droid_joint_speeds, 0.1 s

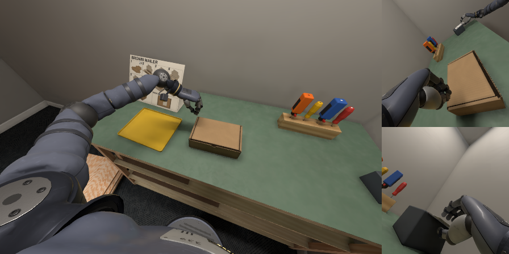R joints 11 32 61 45 124 -63 -115, 463 -714 955, 94 -17 -31, 30 -6 95, 26, tips 15 27 124, 21 68 126, 4 67 125, -13 68 122, -27 70 110. L joints 68 49 -66 87 109 -58 -46, 580 161 1045, 6 -20 -98, -29 93 -21, 0, tips 14 -46 123, 22 -53 125, 4 -51 124, -13 -51 122, -27 -53 109. Torso joints 765. Base. Head 19 49. Camera 124 26 1474, 62 22 -75, 33 -94 0

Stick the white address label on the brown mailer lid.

[0.00, 0.00, 0.00, 0.00, 0.00, 0.00, 0.00, 0.80, 0.000, 0.039, -0.001, -0.003, -0.056, 0.001, 0.000, -0.046, 0.000, 0.002, -0.056, 0.000, 0.008, -0.047, 0.001, 0.00, 0.00, 0.00, 0.00, 0.00, 0.00, 0.00, 1.00, 0.000, 0.000, 0.000, 0.000, 0.000, 0.000, 0.000, 0.000, 0.000, 0.000, 0.000, 0.000, 0.000, 0.000, 0.000, 0.000, 0.000, 0.000, 0.00, 0.00, 0.00]
